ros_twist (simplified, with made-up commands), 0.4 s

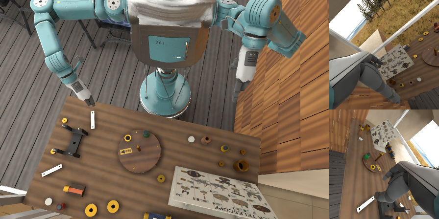R 423 -357 226, 1 0 -100, 79 62 1, 27, tips 15 18 124, 15 76 125, 6 43 74. L 459 215 524, 0 0 -100, -100 0 0, 72, tips 15 12 123, 16 -106 124, 6 -44 74. Base. Camera 782 -13 1122, -34 1 -94, -4 100 2

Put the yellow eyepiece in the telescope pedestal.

right_twist: {linear: {x: -0.018, y: -0.041, z: 0.000}, angular: {x: 0.01, y: 0.00, z: -0.29}}
right_gripper: {position: 0.027}
right_thumb: {thumb_x: 0.000, thumb_y: 0.000, thumb_z: 0.000}
right_index: {index_x: 0.000, index_y: 0.000, index_z: 0.000}
right_middle: {middle_x: 0.000, middle_y: 0.000, middle_z: 0.000}
left_twist: {linear: {x: 0.000, y: 0.000, z: 0.000}, angular: {x: 0.00, y: 0.00, z: 0.00}}
left_gripper: {position: 0.072}
left_thumb: {thumb_x: 0.000, thumb_y: 0.000, thumb_z: 0.000}
left_index: {index_x: 0.000, index_y: 0.000, index_z: 0.000}
left_middle: {middle_x: 0.000, middle_y: 0.000, middle_z: 0.000}
cmd_vel: {linear: {x: 0.000, y: 0.000}, angular: {z: 0.000}}
